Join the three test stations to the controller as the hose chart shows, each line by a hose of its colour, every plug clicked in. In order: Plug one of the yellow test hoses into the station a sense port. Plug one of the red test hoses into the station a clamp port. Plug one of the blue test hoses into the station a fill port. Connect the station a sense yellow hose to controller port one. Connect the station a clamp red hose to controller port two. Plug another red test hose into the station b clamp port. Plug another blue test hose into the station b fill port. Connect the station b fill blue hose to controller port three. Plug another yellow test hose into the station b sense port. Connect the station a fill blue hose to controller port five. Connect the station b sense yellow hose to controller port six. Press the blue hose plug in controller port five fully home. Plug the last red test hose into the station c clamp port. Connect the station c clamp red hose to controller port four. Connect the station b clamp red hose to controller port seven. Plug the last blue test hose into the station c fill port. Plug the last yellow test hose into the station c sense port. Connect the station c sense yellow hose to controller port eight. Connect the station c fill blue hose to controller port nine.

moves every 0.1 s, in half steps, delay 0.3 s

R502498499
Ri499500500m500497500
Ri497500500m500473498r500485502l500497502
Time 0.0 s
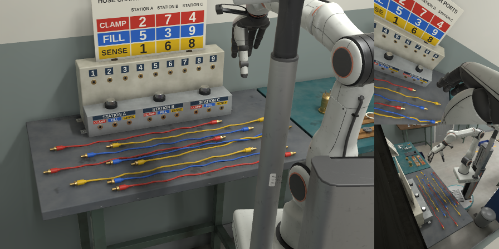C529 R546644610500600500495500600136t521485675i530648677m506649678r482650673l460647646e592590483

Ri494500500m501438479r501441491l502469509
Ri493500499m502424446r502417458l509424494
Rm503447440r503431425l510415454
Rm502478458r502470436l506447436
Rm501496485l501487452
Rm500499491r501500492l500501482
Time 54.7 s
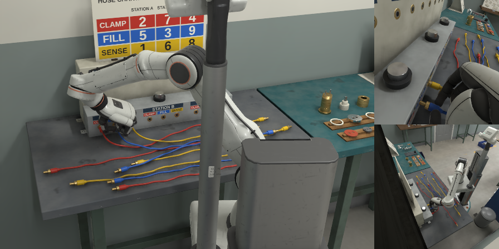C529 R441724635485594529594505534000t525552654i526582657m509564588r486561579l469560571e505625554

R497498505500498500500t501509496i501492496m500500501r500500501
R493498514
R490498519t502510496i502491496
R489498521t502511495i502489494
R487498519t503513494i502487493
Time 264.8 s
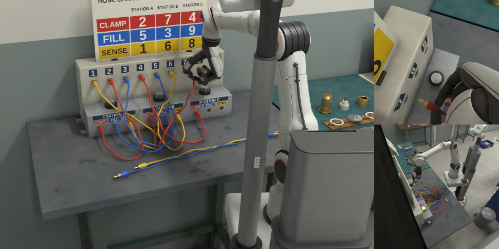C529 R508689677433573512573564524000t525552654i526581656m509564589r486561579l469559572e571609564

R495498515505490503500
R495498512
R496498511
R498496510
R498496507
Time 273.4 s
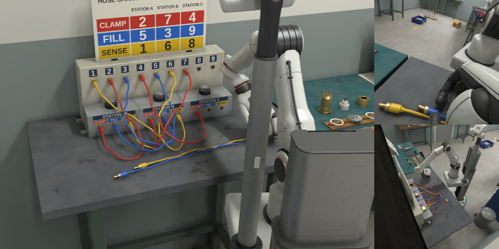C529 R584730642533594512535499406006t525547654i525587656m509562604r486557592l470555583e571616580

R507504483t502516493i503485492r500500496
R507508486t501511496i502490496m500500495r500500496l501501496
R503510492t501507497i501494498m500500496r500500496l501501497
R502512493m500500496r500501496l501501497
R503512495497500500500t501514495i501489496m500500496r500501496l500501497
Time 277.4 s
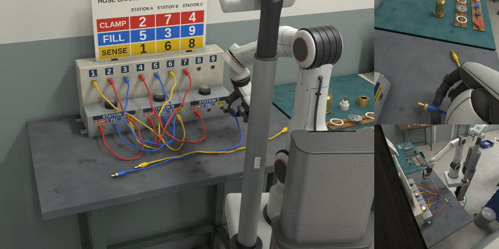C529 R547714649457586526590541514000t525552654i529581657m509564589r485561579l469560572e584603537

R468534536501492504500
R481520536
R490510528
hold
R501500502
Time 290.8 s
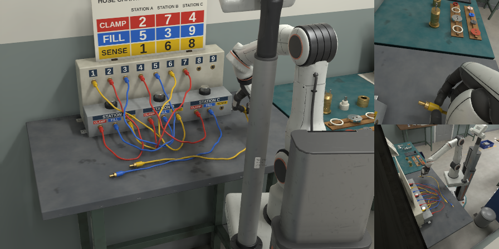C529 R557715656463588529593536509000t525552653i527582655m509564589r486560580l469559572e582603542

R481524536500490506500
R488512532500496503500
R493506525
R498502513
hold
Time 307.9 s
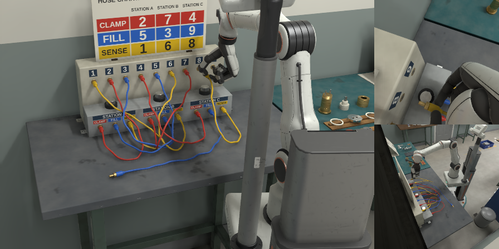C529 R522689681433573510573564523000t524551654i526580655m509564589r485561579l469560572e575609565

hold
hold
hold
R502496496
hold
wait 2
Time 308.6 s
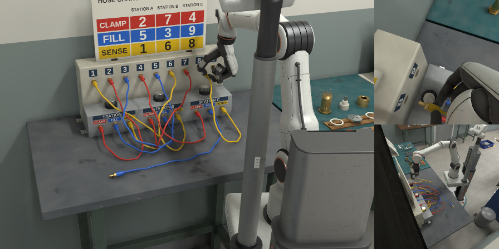C529 R522690683433573511573564524000t524551654i526580655m509564589r485561579l469560572e574609566

R495498510
R490498522503498500500
R489500523
R493500517
R495496512
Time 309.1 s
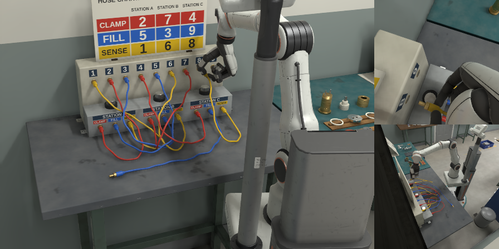C529 R521689684433573511573564524000t524551654i526580655m509564589r485561579l469560572e574609566

R498496510
R498496510
R499498508
hold
R502498499501500502500
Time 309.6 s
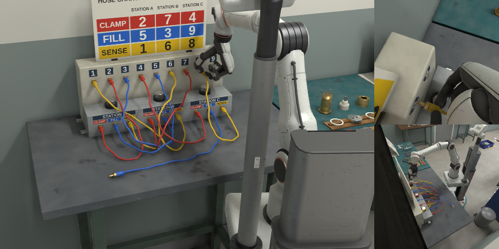C529 R519689689433573511573563525000t524551654i526580655m509564589r485561579l469560572e572611571

hold
hold
R500496506501498502500t503520491i503483491
R495496512503496500500t504521490i504482490
R492494518t504521490
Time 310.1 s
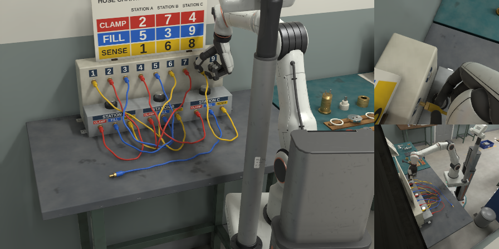C529 R518690690432573512573564525000t524551654i526580655m509564589r485561579l469560572e572612572

R487492519i504481489
R487492519
R486494520
hold
hold
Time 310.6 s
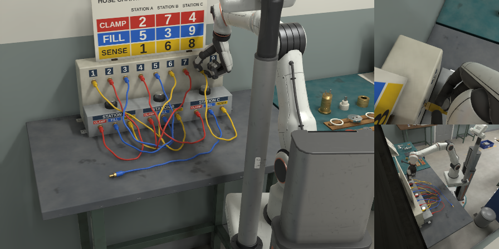C529 R517689692432573511572564527000t523552654i526581656m509564589r485561579l469560572e571613574

R491494511
hold
hold
R498498501
R505500490
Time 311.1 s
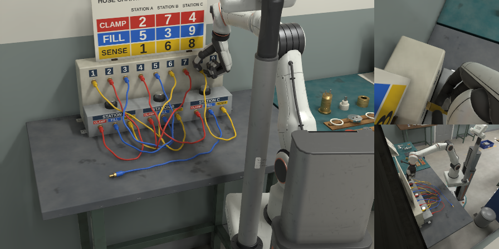C529 R517689693432572512572564526000t522552653i526581656m509564589r485561579l469560572e571614575

R505500490
R503500495
R500498503
R497498508
R497498508
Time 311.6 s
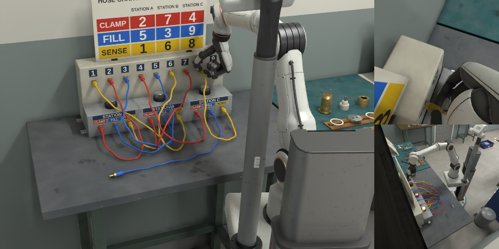C529 R517689693432572512572564527000t524552654i526581656m509564589r485561579l469560572e571613574

R497498505
R498498501
R502500499t503516492i503485492
R503500497t501505498i501495498
Rt500499500i499500500
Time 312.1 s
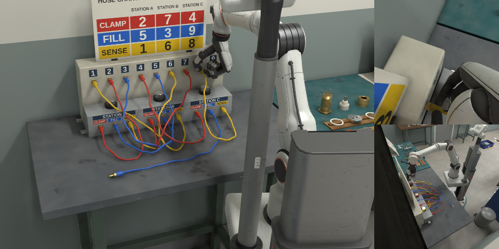C529 R517689693432572512572564527000t523552654i526581656m509564589r485561579l469560572e571613575

Ri499501500
Rt500499500i500502500
Rt500499500i500502500
Rt500497500i500503500
hold
Rt500497499
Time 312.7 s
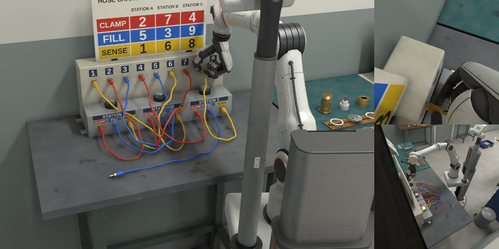C529 R517689693432572511572564527003t523549654i526583656m509564589r485561579l469560572e571613574

Rt500499500
Rt501500500i500501500m500498507r501500504l499500503
Rt501500501i499501500m500499508r501497508l500497507
Rt501500501m500500508r501498505l501495506
Rm499500508r500497507l502498506
Rt501500500i500501500m500500503r499498507l501501504
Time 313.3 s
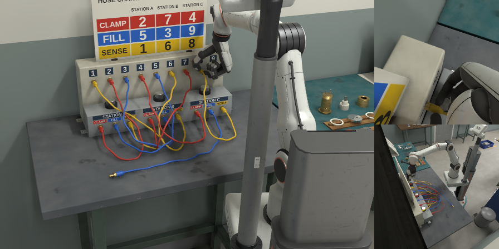C529 R517690693432572511572563527007t523546654i526586656m509563593r486561582l468559574e571613574

R503496497m500500503l501501504
R512488492m500500503
R521480484t500499500m500499505r500500501
R529470469500498500500m500500503r500500501l500499501
R532464451502496499500i500501500m500500502
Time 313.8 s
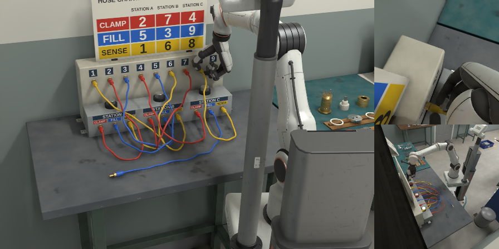C529 R517689693432572511572564527008t524546654i525588656m509563601r486557593l470557583e571613574

R523462429502492496500
R513464412500486494500t500499500
R508464400500484494500
R507464398500484494500t500498500i499501500
R507464398502484493500t500499500
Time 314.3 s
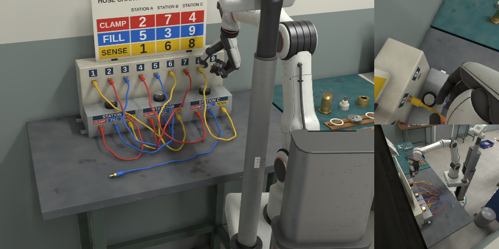C529 R524681680433573509572562532009t524545654i525589656m509562605r486557594l469556584e576608563

R507466401502484493500t500499500
R504468401500482494500
R501472404502480493500
R484488415502476490500
R468506430504472489500
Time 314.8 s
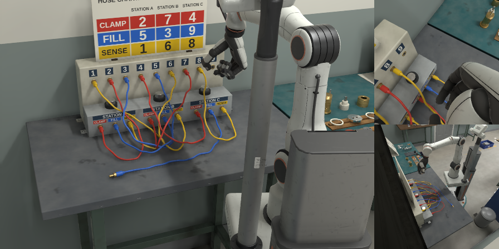C529 R525672653435576503570557543011t524543654i525590656m509562606r486557594l469556584e583603539

R456520440505468490500
R451522441508464491500
R450524443508464491500
R451524444509466492500
R451526444510468494500
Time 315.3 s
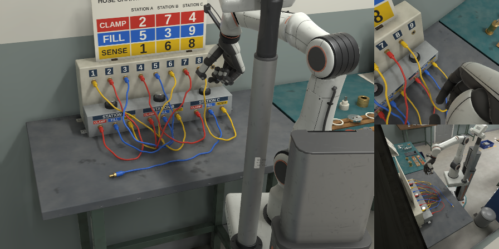C529 R519673633443582492561549562011t524543654i525590656m509562606r486557594l469556584e590604525

R451524441512468495500
R451524441512466495500
R453524443512466495500
R453524443513466497500
R451524444511468498500
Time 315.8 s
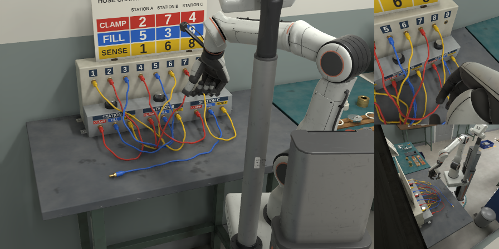C529 R506680617454587485542537583011t524543654i525590656m509562606r486557594l469556584e597605523

R453526443511466498500
R451526441511466501500
R451524441513466502500
R453524443513466502500
R454526442513468502500
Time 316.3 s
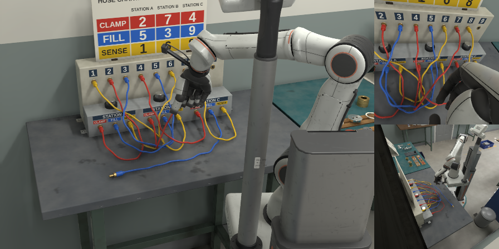C529 R493688601464592482514524596011t524543654i525590656m509562606r486557594l469556584e602606524

R453528443513468502500
R448538450511470504500
R445550458510472505500
R441566466508474506500
R439574473508478506500
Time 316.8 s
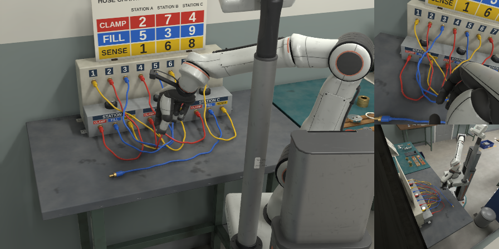C529 R480695586469594484484511598011t524543654i525590656m509562606r486557594l469556584e603606528

R439580476507480505500
R441576478507480508500
R452562481505484506500
R467544486504488505500
R483520493
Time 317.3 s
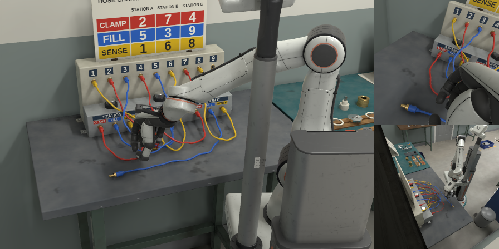C529 R463715577471594485462503592011t524543654i525590656m509562606r486557594l469556584e588603535

hold
hold
R503498503500500503500
hold
R501498502
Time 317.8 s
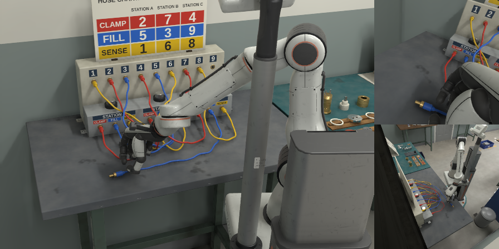C529 R457723575470594485455500589011t524543654i525590656m509562606r486557594l469556584e577603537

hold
hold
R501500502
R503500503
hold
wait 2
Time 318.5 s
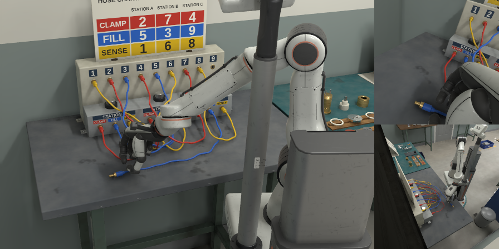C529 R457723575469594485455499589011t524543654i525590656m509562606r486557594l469556584e577603537

R490508506500496500500t500502500i500499500l501500500
R478518511500494500500t501504499i501496499m500500498r500501498l501500499
R475526511500494500500t500501500i500499500m499500500r500501500l501500500
R481528509500494500500t501505498i501496498m500500498r500500498l500500499
R493524504t500500501i500499501m500500501r500500501l500500501
R498518501t500501500i500498500m500499500r500499500l501500500
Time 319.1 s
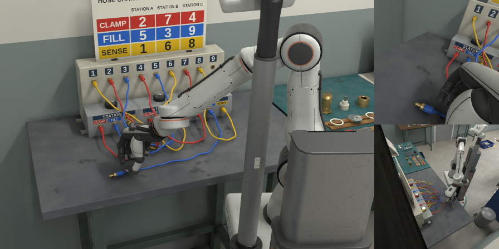C529 R455725576470594484452500588009t524545654i525589656m509562605r486557593l470556584e574604539

R503512500t500506498i501493497m500500497r500500497l501500498
R501510502t500499500i500499500m500500501r500500501l500500501
R501510502t500504499i500495499m500501500r500501499l500500499
R503510500t501506498i501495498m500500496r500501496l500501497
Rt500504499i500496498m500500495r500500496l501501496
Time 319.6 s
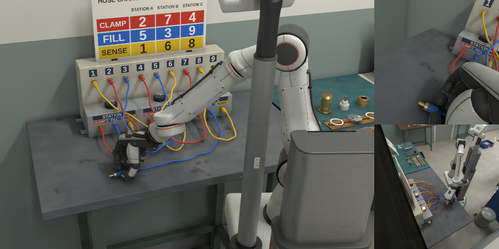C529 R452731577470594483450500587003t525549653i526585655m509561604r486557592l470556583e567605541

Rm500500495r500500496l501501496
Rt500504500i501496499m500500496r500501496l501501497
Rt500508498i501492497m500500496r500501496l500501497
Rt501514495i503486494m500500496r500501496l500501497
Rt501515494i503486493m500500496r500501496l500501497
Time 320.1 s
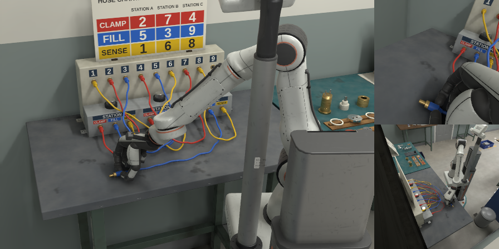C529 R452733577470594483450500587000t525550652i526583655m509562599r486557588l470557579e566605541

Rt501516494i502486493m500501496r500501496l500501497
Ri502486493m500501497r499501497l500501497
Rm500501497r499502498
Rm500501498r499502498
R501502502
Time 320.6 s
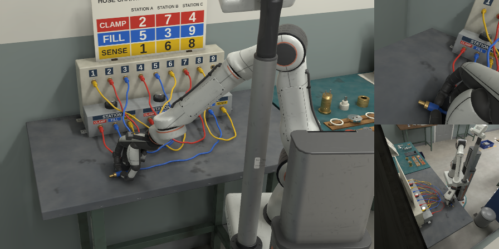C529 R452733577470594483450500587000t525551653i526581655m509562592r486559582l469559574e566605541

R501498502
R501488502
R501472502
R507454502500502500500t502511495i501489494m500501499r500501499
R520436504497508500500t502507497i500493497r500501498l500501499
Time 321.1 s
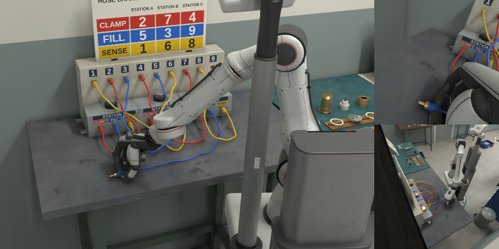C529 R452733577470594483450500587000t525552653i527581655m509564589r485561580l469559572e566605541

R534424505496514498500t502508496i500492496r500501499
R549418508493520495500t502510495i501490495
R559416507489524494500t502512494i502488494l501499501
R563414508488526495500t503514493i503487493m500500501
R565424517488528495500t503516492i503485492
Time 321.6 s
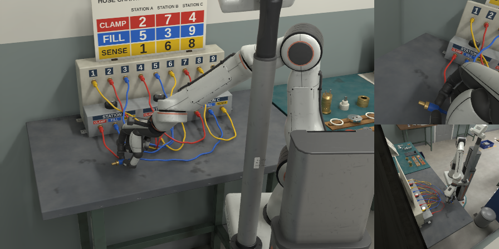C529 R456719578469594484456501590001t524551654i526582656m509565588r486561578l468560571e577603538

R566440530486530493500t503516493
R567458540486532493500i502485492
R568468547485534495500
R569472549486534496500
R572470552486536496500
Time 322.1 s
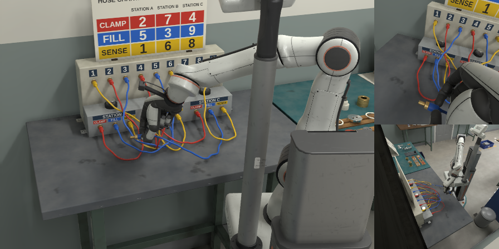C529 R472699583467593482480512597000t525552653i526581655m509565589r486562579l469559572e597604532

R570470550487534498500
R569470549486534499500
R570470550486536499500
R572472552487536501500
R570472550487534501500
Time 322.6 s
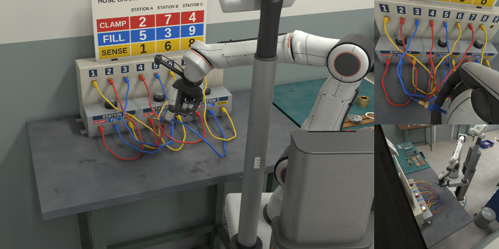C529 R489691595463591481511525596000t525552654i526581655m509565589r486562579l469559572e603606525

R572472549489534502500
R570472550489536502500
R572472549487536503500
R572472549488536505500
R571474547491534505500
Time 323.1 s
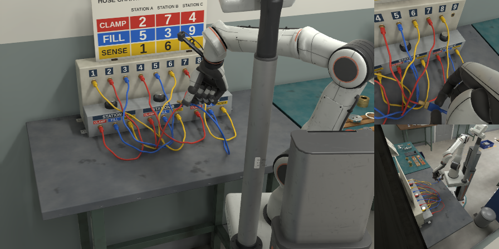C529 R507682608454587483540538584000t525552654i526581655m509565589r486562579l469559572e603607518

R571474547491534505500
R572472549490536506500
R566478554491534508500
R554490562492530507500
R539506575494526505500
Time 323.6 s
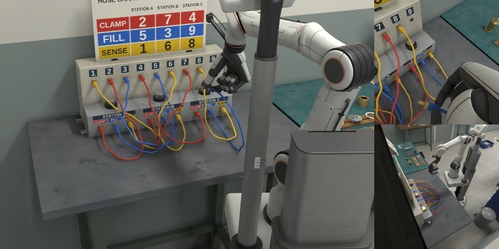C529 R525675621443582490560549562000t525552654i526581655m509565589r486562579l469559572e597607514

R524522591495522504500
R512534599498518504500
R506538601498516504500
R508536600498516504500
R509536601501516504500
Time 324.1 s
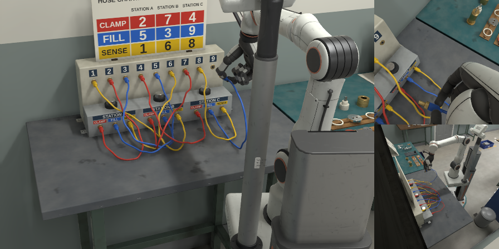C529 R537673640436577500570558541000t525552654i526581655m509565589r486562579l469559572e588604524

R506534598501516504500
R506534598501516504500
R502532591501514504500
R496524575501510504500
R492514558503508503500
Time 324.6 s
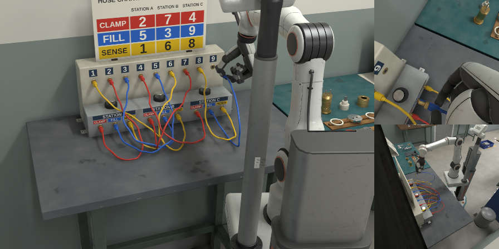C529 R538683667434575506573562530000t525552654i526581655m509565589r486562579l469559572e581604549

R492508539t503517492i503485493
R493502522
hold
Rt503513494i502488494m500500499
Rt502508496i501492496l500501499
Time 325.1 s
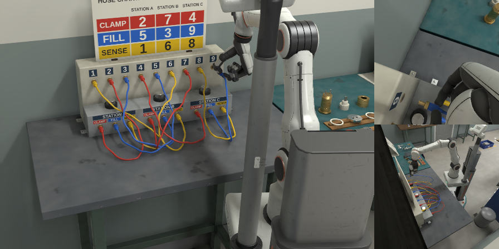C529 R536689687432573510573564523000t525552654i526581656m509565589r486562579l469559572e578609567

Rt502506497i501493497
Rl501500500
Rt501507497
R502498496
hold
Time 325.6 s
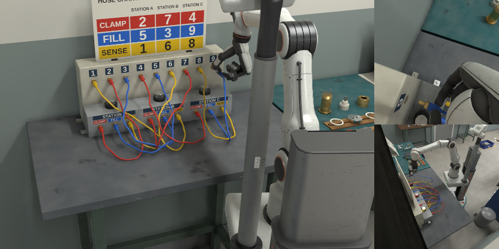C529 R536689688432573512573564524000t525552654i526582657m509565588r486562579l468560571e577609568

hold
hold
R495496510502494499500
R489494521502490499500
R489496521502492499500
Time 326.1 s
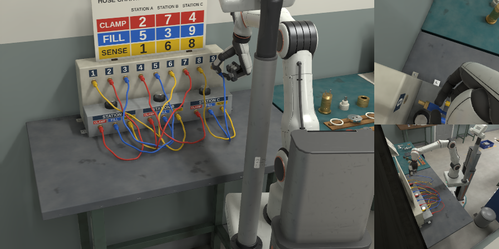C529 R536689688432573512573564524001t525552654i526582657m509565588r486562579l469560572e577609567

R495498515t501508497i501492496m500500501
R496498511501500502500t501507497
R498496510
R497498508
R498498507
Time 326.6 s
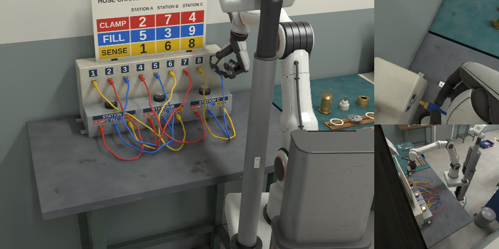C529 R533689692433573509572563528001t525552654i526582657m509565589r486562579l469560572e576611572

hold
hold
R502498499
hold
hold
R497496505
